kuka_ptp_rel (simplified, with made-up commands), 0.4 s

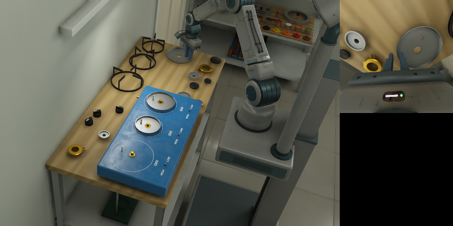R joints 48 42 5 94 -6 45 -93, 455 -388 49, -1 -1 -100, 80 -60 0, 17. Torso joints 538. Base. Camera 143 1412 1246, 15 -74 -66, -95 -29 11

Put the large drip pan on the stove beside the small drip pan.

PTP_REL {A1 0.93, A2 1.96, A3 0.41, A4 -0.09, A5 -0.18, A6 -2.06, A7 -1.52}
